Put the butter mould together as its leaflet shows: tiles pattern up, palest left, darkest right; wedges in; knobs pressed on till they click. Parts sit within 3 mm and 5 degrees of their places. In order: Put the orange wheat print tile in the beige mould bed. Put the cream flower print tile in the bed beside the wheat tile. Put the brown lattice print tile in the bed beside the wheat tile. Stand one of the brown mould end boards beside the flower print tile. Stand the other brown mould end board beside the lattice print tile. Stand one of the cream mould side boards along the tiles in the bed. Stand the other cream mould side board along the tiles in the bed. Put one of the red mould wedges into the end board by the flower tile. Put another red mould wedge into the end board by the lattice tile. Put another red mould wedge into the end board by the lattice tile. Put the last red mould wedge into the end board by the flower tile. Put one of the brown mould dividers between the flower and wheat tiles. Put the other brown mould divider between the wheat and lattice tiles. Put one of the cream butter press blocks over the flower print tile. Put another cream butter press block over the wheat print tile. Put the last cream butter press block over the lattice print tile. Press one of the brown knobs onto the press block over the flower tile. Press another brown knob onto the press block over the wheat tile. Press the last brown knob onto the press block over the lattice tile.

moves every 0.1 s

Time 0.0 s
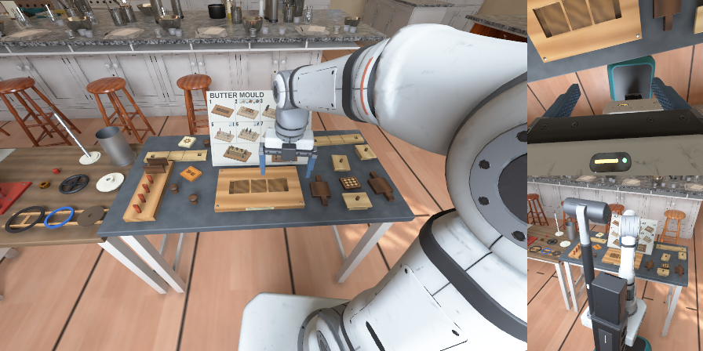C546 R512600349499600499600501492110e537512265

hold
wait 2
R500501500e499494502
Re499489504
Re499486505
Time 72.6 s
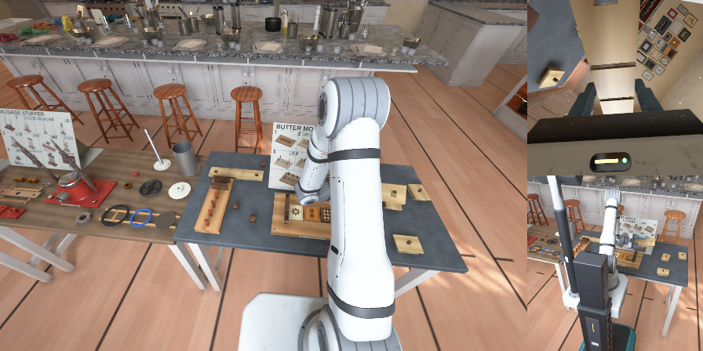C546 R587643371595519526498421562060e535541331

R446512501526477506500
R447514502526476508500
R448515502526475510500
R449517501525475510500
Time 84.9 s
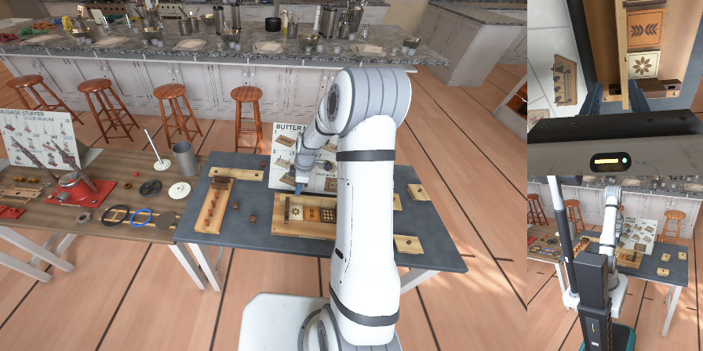C546 R529663389495600500489499401043e536536325

R448500518501500504500
R448499518501500504500
R448499518500500504500
R449500518500500504500
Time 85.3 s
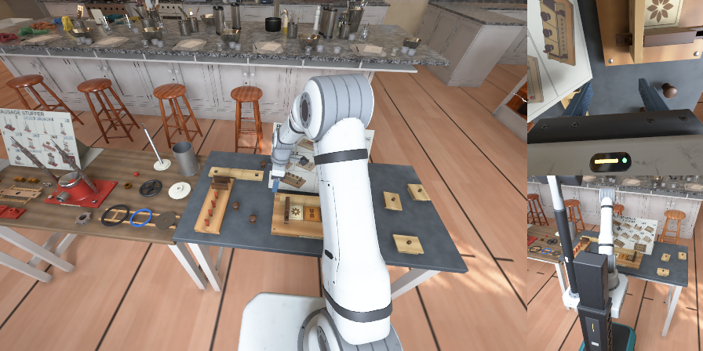C546 R507663396490599500489499401071e526540329

R449500518501500504500
R448499519501500504500
R449499519501500504500
R451500519501500505500
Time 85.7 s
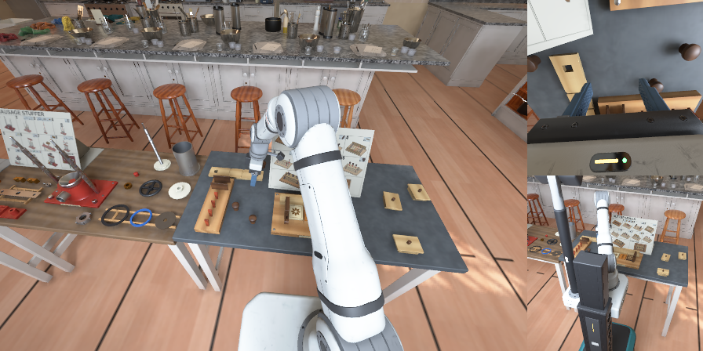C546 R484662404485599501489499401071e516547333

R452500522501500505500
R454499526501500504500
R462500535501500504500
R472501541501500505500
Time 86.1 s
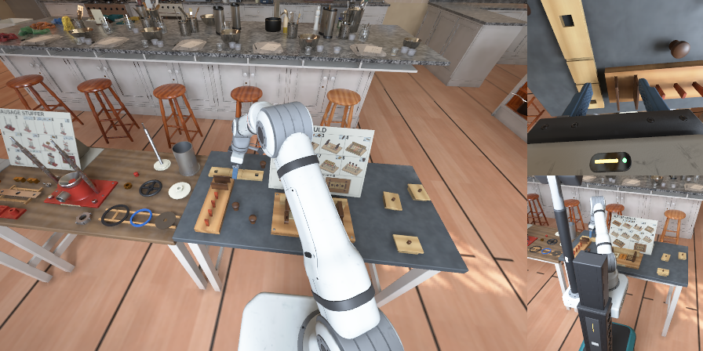C546 R465662415479598502489499401071e508559339

R488511544501501505500
R500521541
R505532528500500502500
R503536514
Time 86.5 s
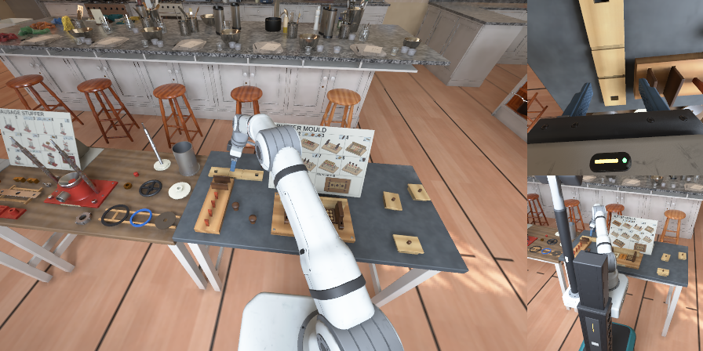C546 R462671431474597502489499401071e507578349

R502530505501500501500
R501519502
R501509500
R501503500
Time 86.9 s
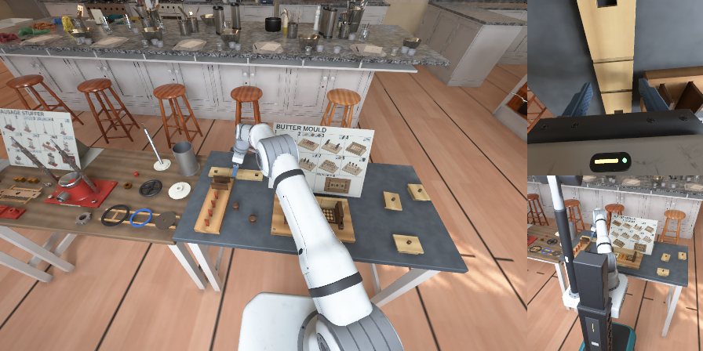C546 R462680433473596502489499401071e507585351

hold
hold
R500507500
R500513500
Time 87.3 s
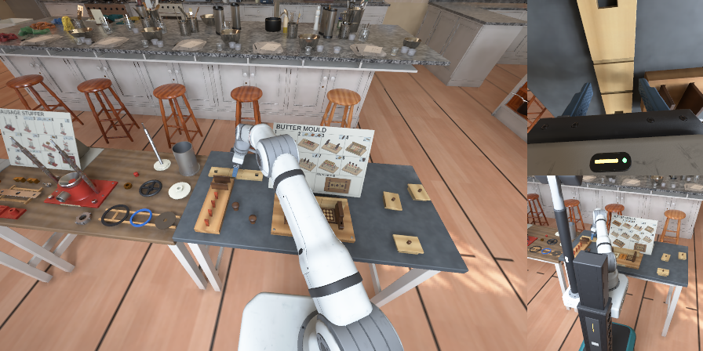C546 R463681433473596502489499401071e507586352

R500516499
R500513499
R500507499
hold
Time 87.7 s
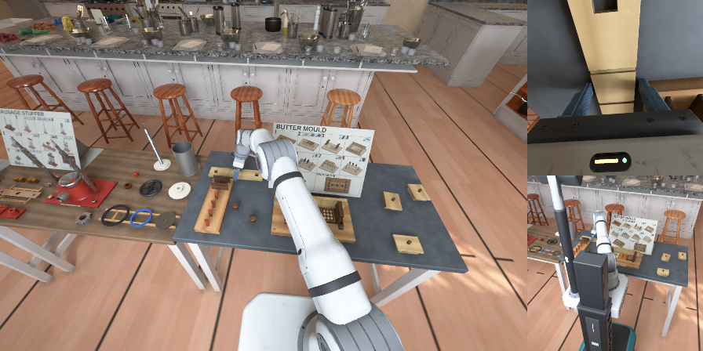C546 R463686432474596502489499401071e507589352

hold
R500500500500500500460
R500500500500500500460
R500500500500500500460
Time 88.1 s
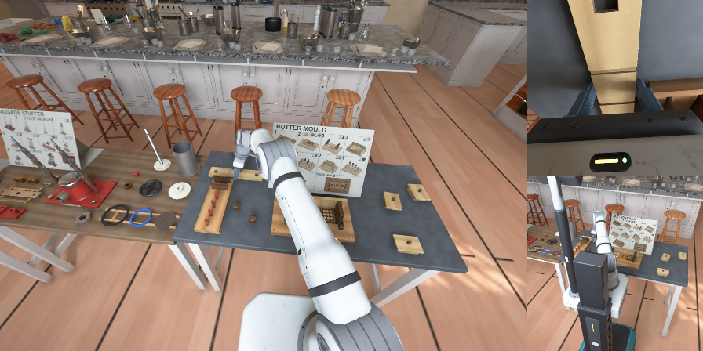C546 R463687432474596502489499401060e507589352

R500499500500500500460
R500499500500500500490
R500499500500500500490
R500499500500500500490
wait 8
R500489499
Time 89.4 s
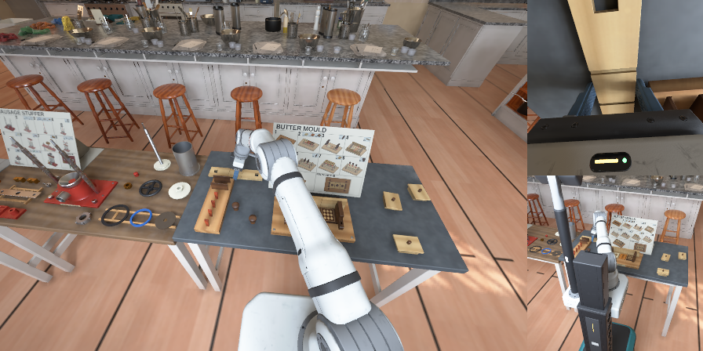C546 R463687433474596502489499401060e507589352

R500478499
R500464498
R500455496499498498500
R500449492499496496500
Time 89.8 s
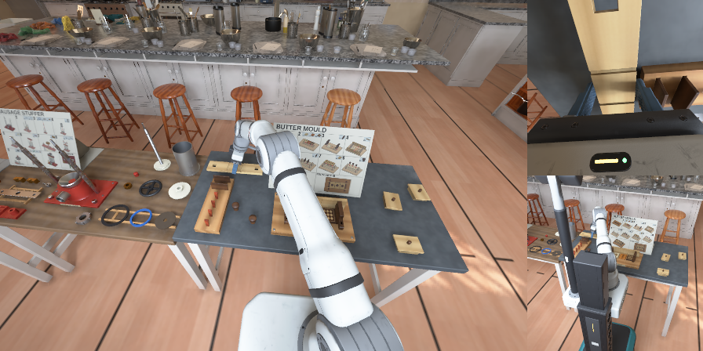C546 R463676432474596502489499401060e507580350

R500449486498493493500
R500455478497489489500
R500463471497485485500
R506471466496481481500
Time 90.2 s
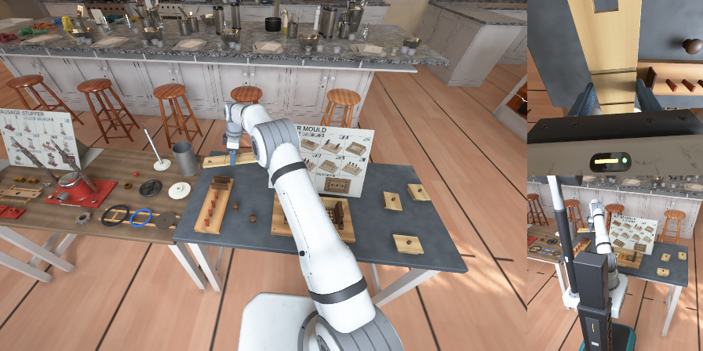C546 R463656425486599497502497400060e504568343

R514475463495478478500
R524480465494476476500
R532482467493475474500
R538484471493475474500
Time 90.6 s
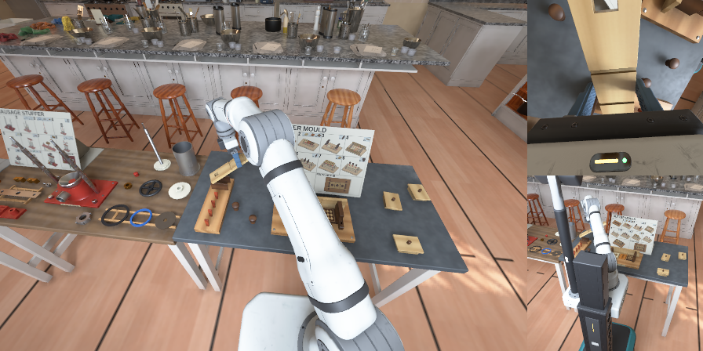C546 R472645409525596491535483408060e499559336

R541485474494475474500
R542487477494476475500
R542488479494476476500
R543489479494476476500
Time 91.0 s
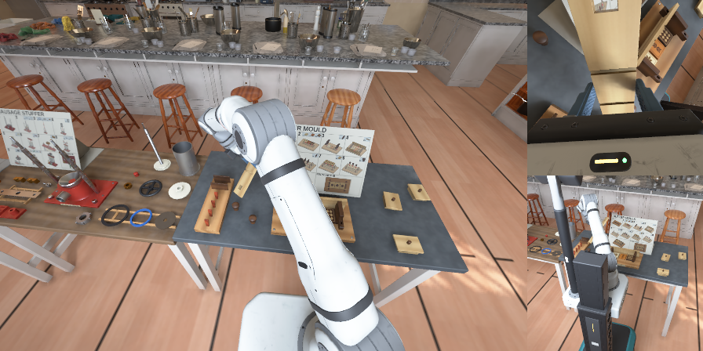C546 R490639399559580500555459427060e499550328

R545491479494475475500
R545493479494474474500
R544496479494474474500
R543499479494474474500
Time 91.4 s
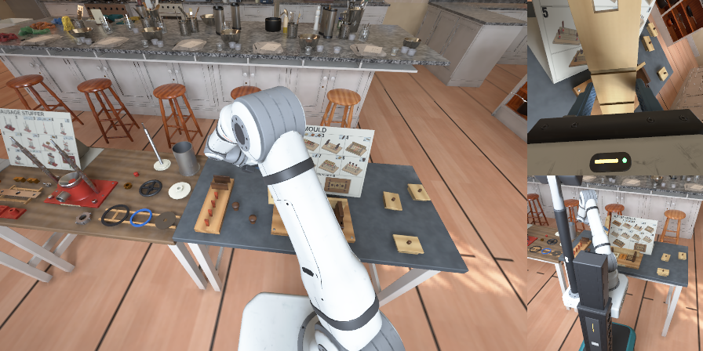C546 R507636391579558518558436450060e500541320

R542502480494474475500
R542506480494475475500
R541509480494475474500
R539511480494475474500
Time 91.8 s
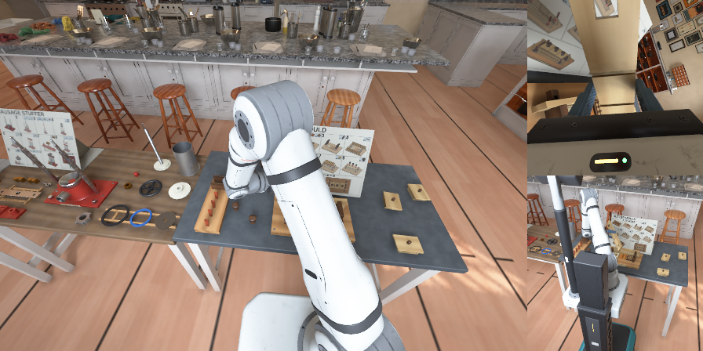C546 R525638383584530546544414476060e502539318

R538514480494475475500
R537520481494476476500
R533525482495477478500
R525531486496482483500
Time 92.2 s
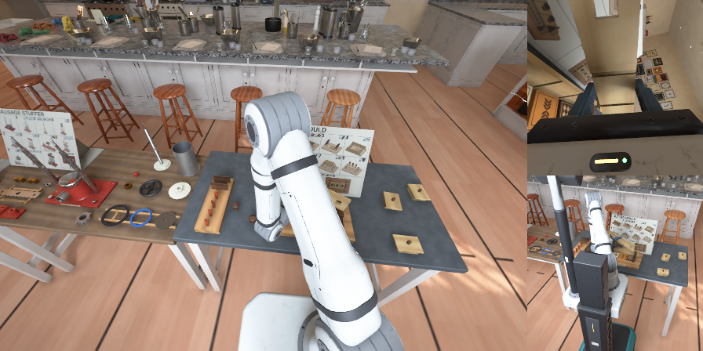C546 R543646374565504576511401496060e505550331

R517533490498488489500
R509527494499494494500
R503520497
R500512499500500499500
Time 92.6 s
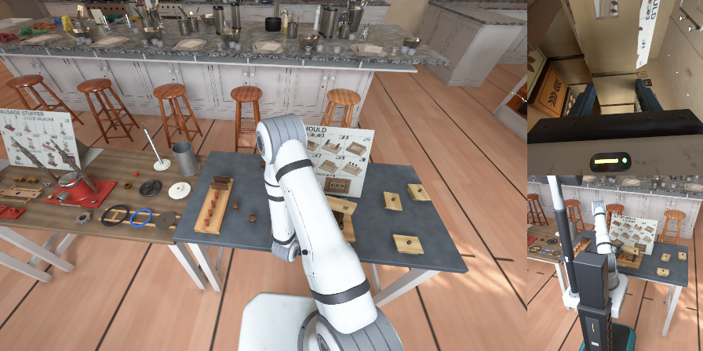C546 R548658371556499583500400499060e508568344

R500508500
hold
hold
R500500500
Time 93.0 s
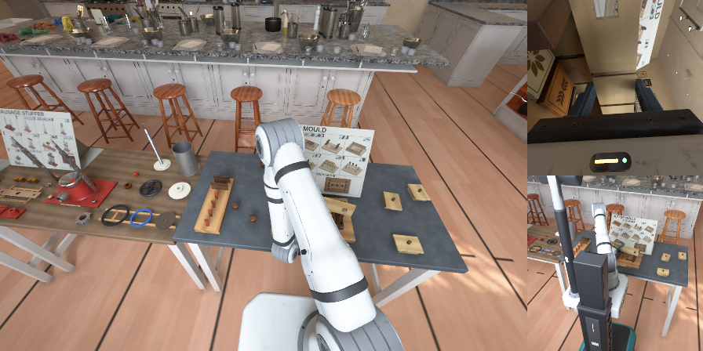C546 R548660371556499583500400499060e507570346

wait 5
R500501500
hold
hold
R500501500499500500512
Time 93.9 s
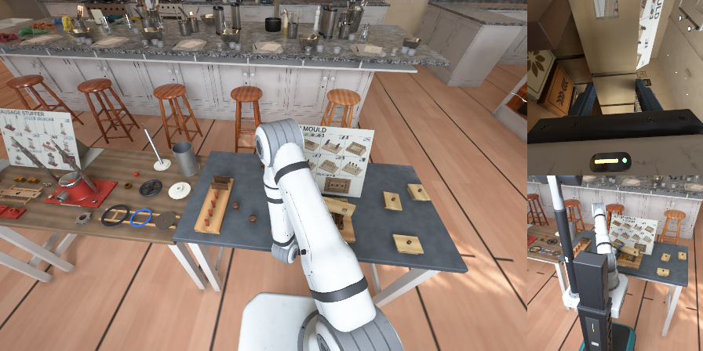C546 R548660372556499583500400499060e507571346

hold
hold
hold
hold
hold
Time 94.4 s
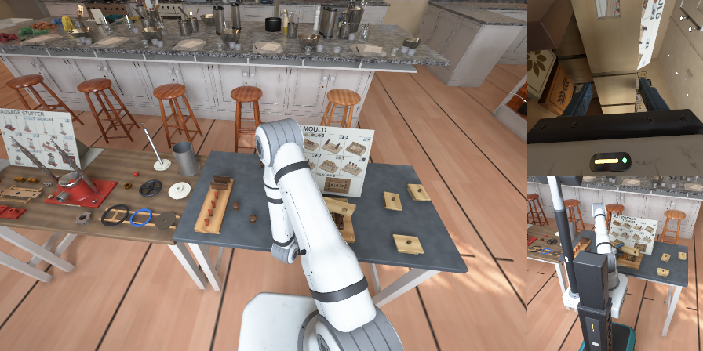C546 R548660371556499583500400499072e507570346

hold
hold
R498499493
R495498486
R495493486499502499500
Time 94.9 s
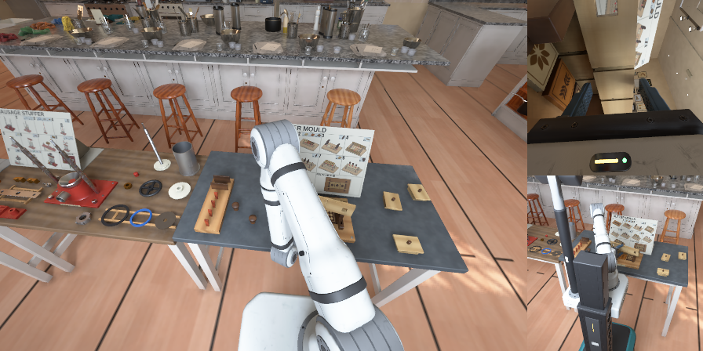C546 R547660368556499583499400500072e505571345

R498486490495505498460
R503479495488513495460
R506476497481521492460
R507478499477525491460
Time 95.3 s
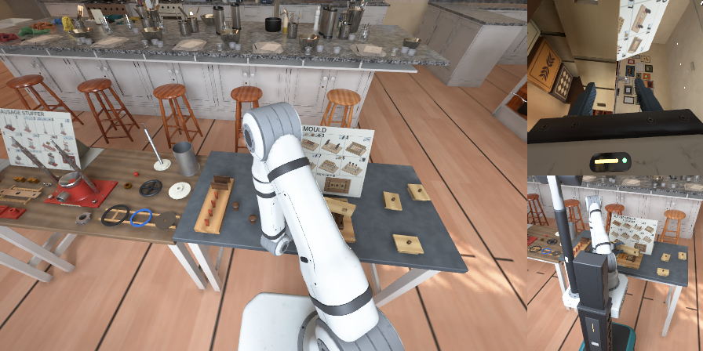C546 R548651366574509567493403521055e502555334

R506481499476526492500
R505483499475526493500
R504485498474525495500
R505488498473524499500
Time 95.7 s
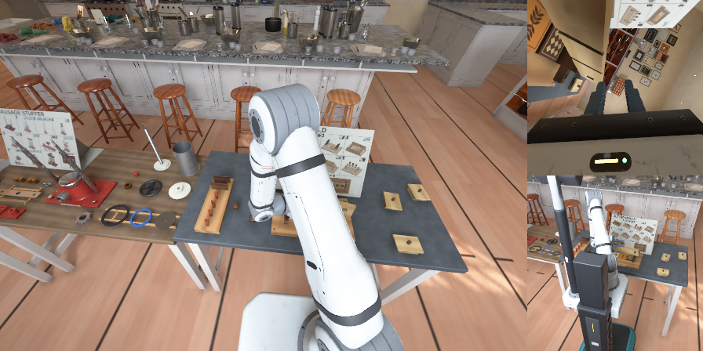C546 R550644365593521529500418557028e506543325

R505492498472522504500
R503497498472520510500
R502501499474518516500
R501506499477515521500
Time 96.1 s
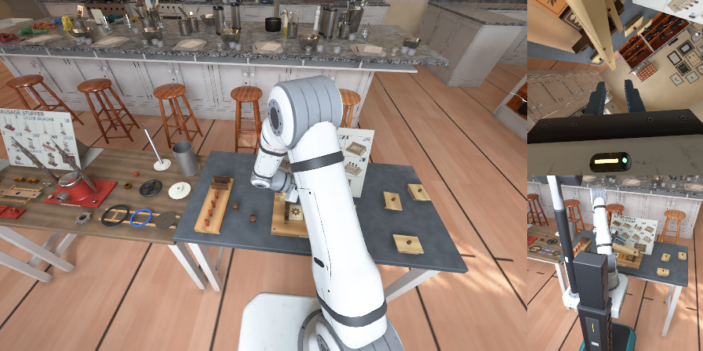C546 R551643364592538494528445579028e514539325

R499509500479511526500
R498510501483507530500
R498509503488504533500
R497506505494499534500
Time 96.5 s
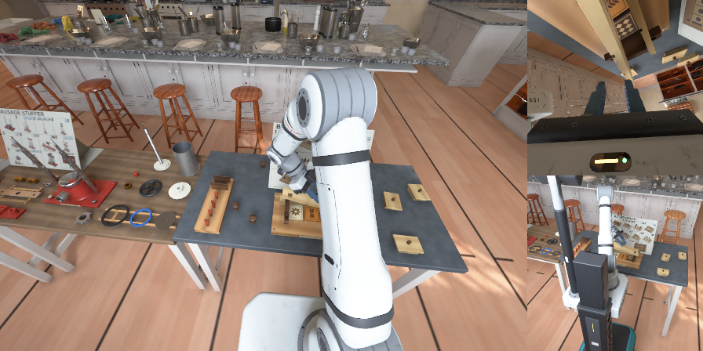C546 R550648365562572470554489584028e525536323

R496503507500494535500
R496500507507491533500
R496498508512489532500
R495497508514487531500
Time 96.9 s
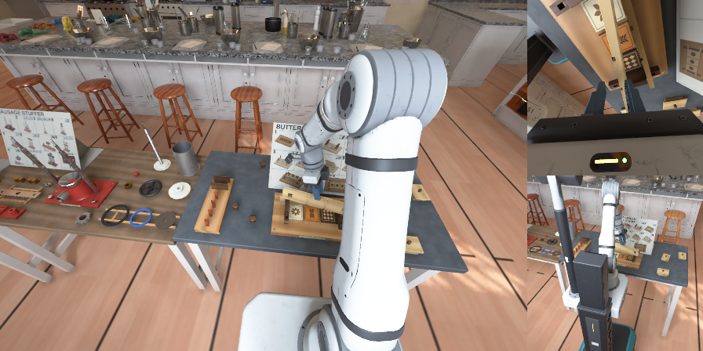C546 R548648369523596486543503590028e536527313

R495498508514488528500
R497503506510492519500
R499508504505496510500
R499507502
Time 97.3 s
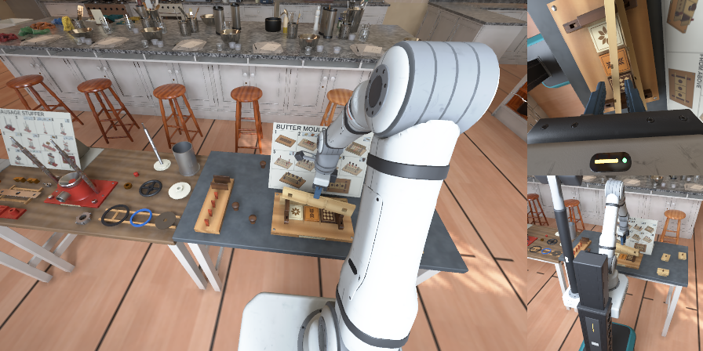C546 R547649371500600499533501594028e542523307

hold
hold
hold
hold
R500506500
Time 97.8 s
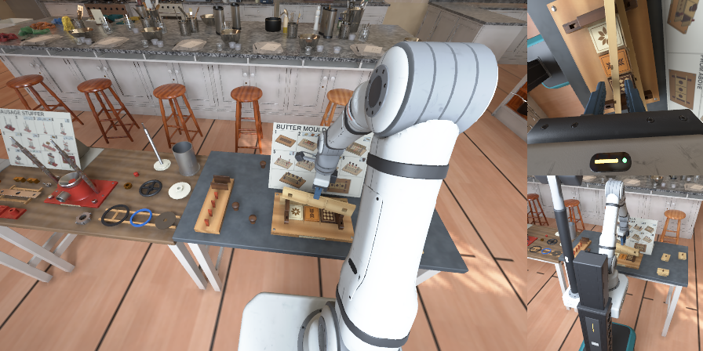C546 R547650371500600499533501594028e543523307

R500511501500501500500
R500515501
R500515501
R500514500
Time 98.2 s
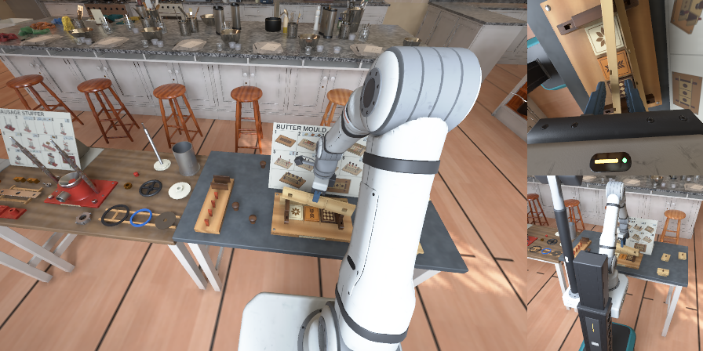C546 R547655372500600499534501594028e543526311

R500510500
R500506500
hold
hold
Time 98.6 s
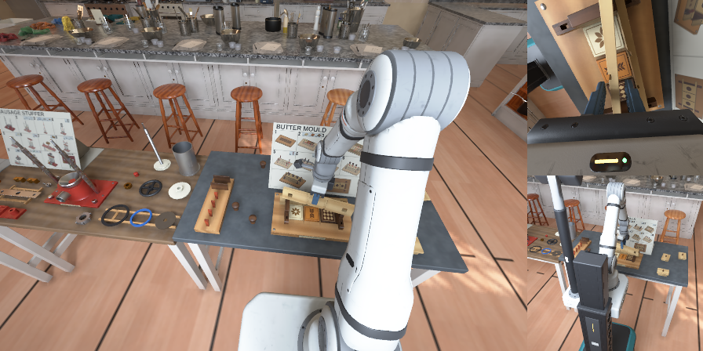C546 R547658372500600499534501594028e543527313

R500499500500500500472
hold
hold
hold
hold
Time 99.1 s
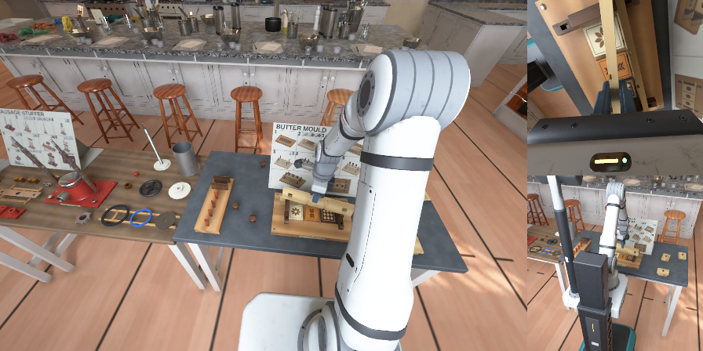C546 R547658372500600499534501594012e543527313

hold
hold
hold
R500493498500505500500
R499487496500513500500
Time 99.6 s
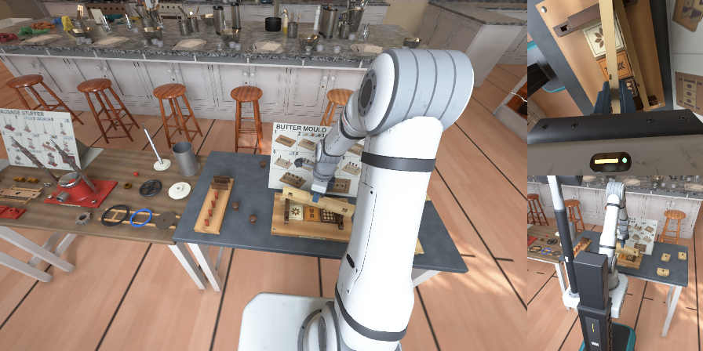C546 R547656371500600499539501592011e543527312

R499487493500523500500
R499492491500531500500
R499496491500535500500
R498498490500535500500
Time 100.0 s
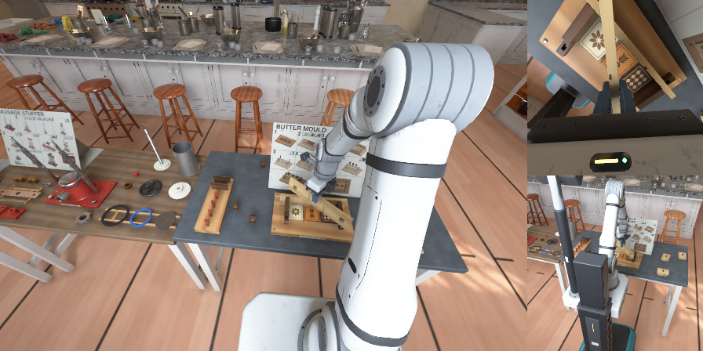C546 R546654368500600499576501565011e543524308

R498498490500535500500
R499499490500536500500
R499500490500536500500
R499500490500535500500
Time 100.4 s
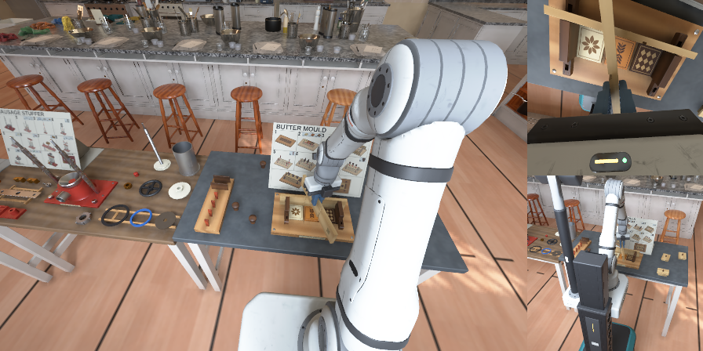C546 R546653363500600499598501518011e542522305

R499499490500535500500
R499499490500536500500
R498500490500536500500
R498500490500536500500
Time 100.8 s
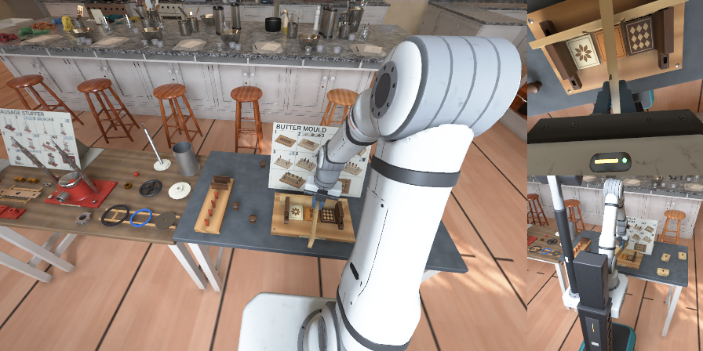C546 R545653359500600500594500465011e542521302

R499499490499535500500
R499499490500535501500
R499500490500536500500
R499500489500536500500
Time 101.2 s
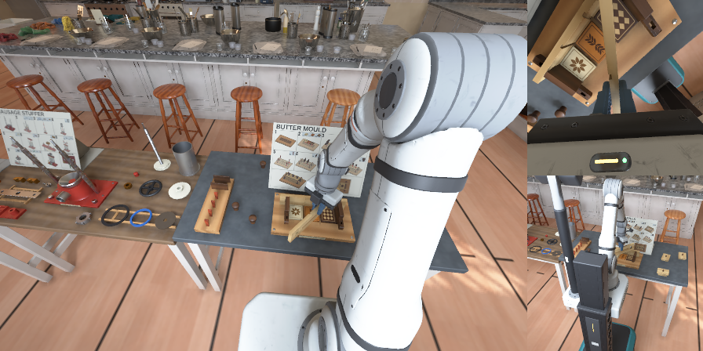C546 R545653356499600499568500427011e542520300

R499499490500536500500
R499499490500536500500
R499500491500536500500
R499502491500534500500
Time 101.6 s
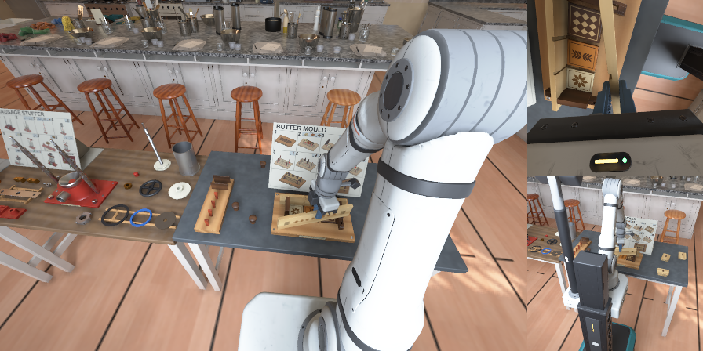C546 R544654351499600500514500401011e542519297

R500513494500528500500
R502525498500520500500
R502535500500511500500
R501536500500504500500
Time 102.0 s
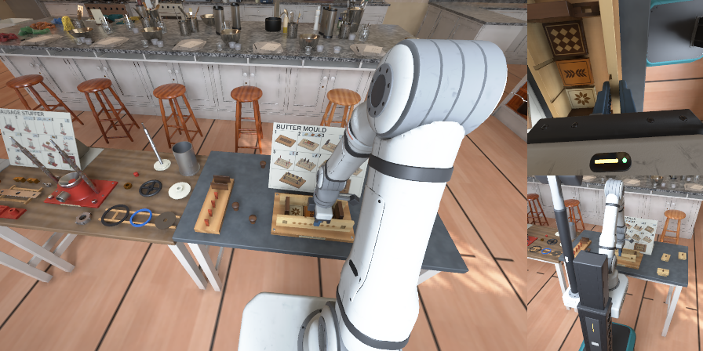C546 R545665350499600500489499401011e542523305

R500528499
R500518500
R500509500
hold
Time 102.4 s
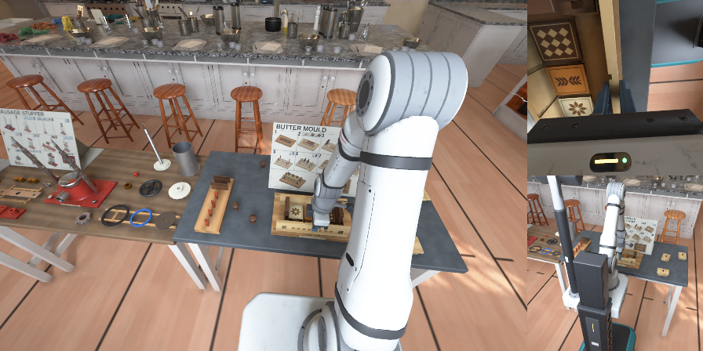C546 R545673350500600500489500401011e543528314

hold
hold
R504500499500499500500
R507502499499498500500
R506502501
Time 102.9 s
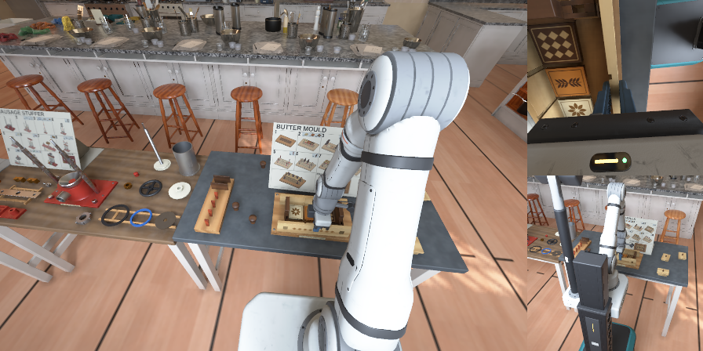C546 R547673350499600499490499400011e544528314

R502501503500499500500
R500500503
R500500503
R500500504
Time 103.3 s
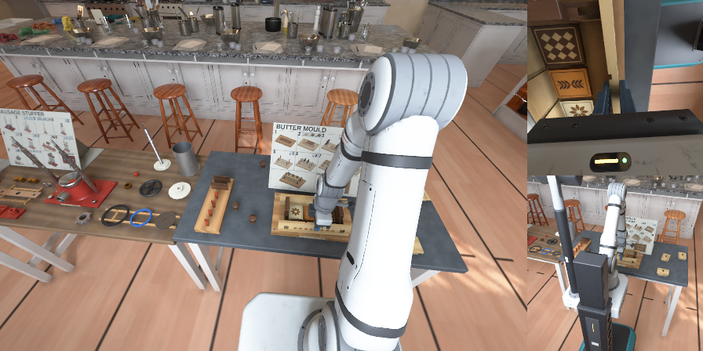C546 R547673351499600499491499400011e544528315

R501500504
R501500503
R500499503
R500499504
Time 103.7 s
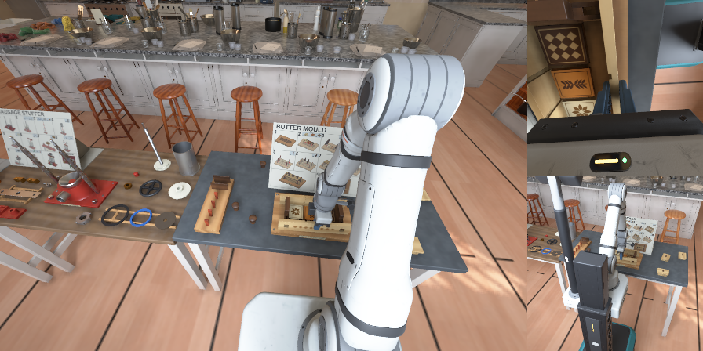C546 R547673352499600499491499400011e544529316

R500500503
R500500502
hold
hold
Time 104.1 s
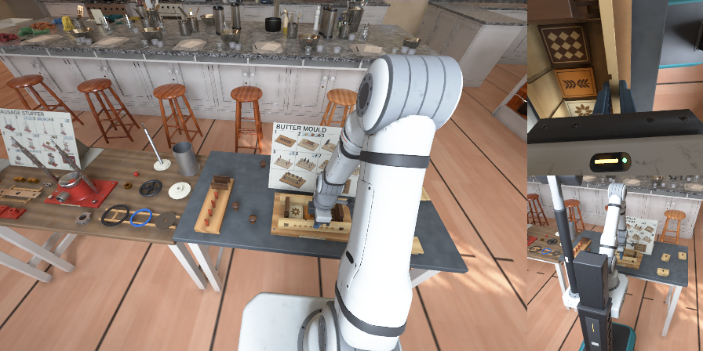C546 R547673353499600499491499400011e544529316

hold
R501500504500502500500
R502500510500503500500
R502500514
R502500514
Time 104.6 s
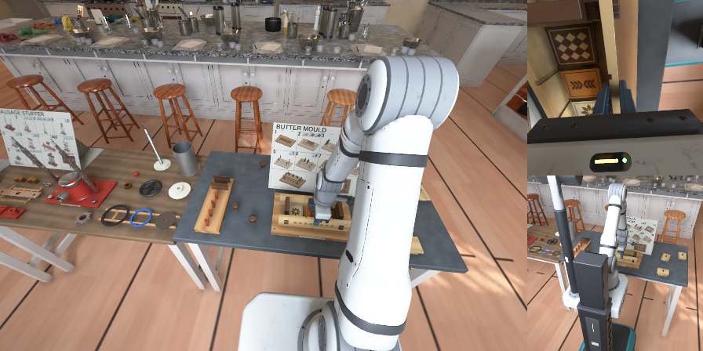C546 R548673357499600499489499401011e545530318

R501500511
R501500508
hold
hold
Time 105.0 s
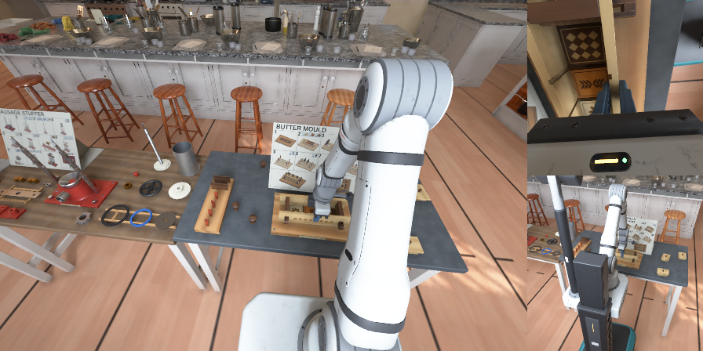C546 R548673361499600499489499401011e545531319

hold
R500500500500500500512
hold
hold
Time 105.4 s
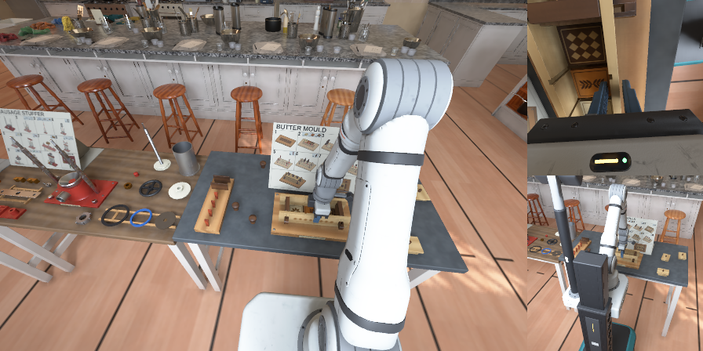C546 R548673361499600499489499401024e545531319

hold
hold
hold
R500492500
R499483500
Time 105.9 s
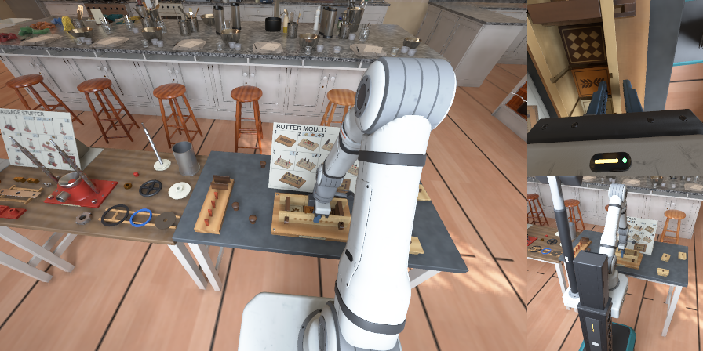C546 R548672361499600499489499401023e545531318

R493475499500494500500
R484475498500486500496
R468481499500472500500
R454489499500460500500
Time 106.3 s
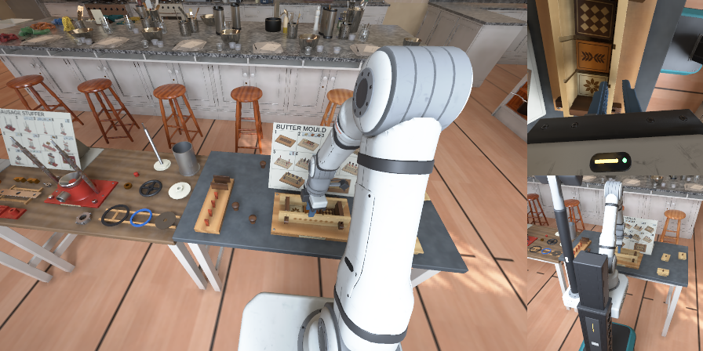C546 R538662360500600499519499402019e540525310

R448495499500455500500
R447499498500455500500
R447500498500454500500
R446501498500453501500
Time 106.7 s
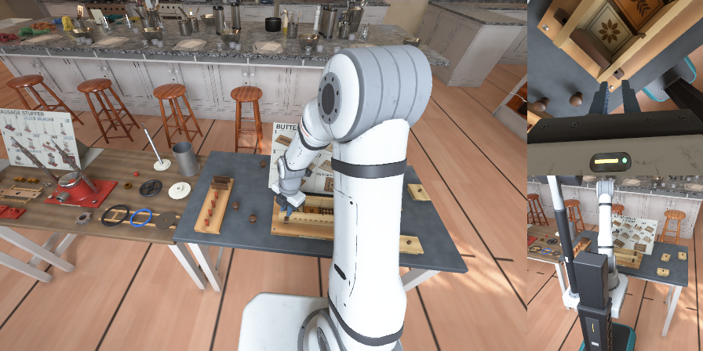C546 R515661359501600500576499435019e529525309

R446501498499453501500
R447500499499453501500
R447500499500453501500
R447500499500454501500
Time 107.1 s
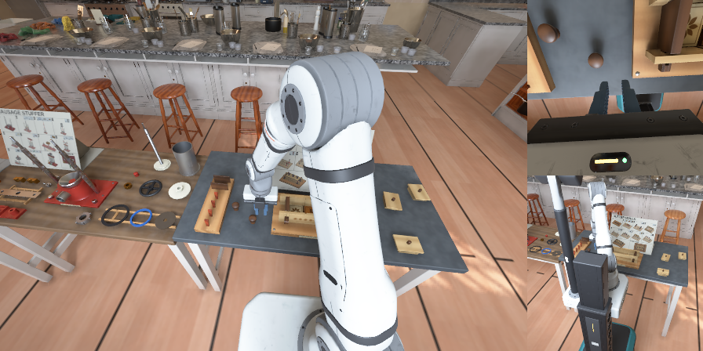C546 R495661358500600499600500491019e518527309

R447500498500454500500
R446500498500454500500
R446500498500454501500
R446500499500453501500
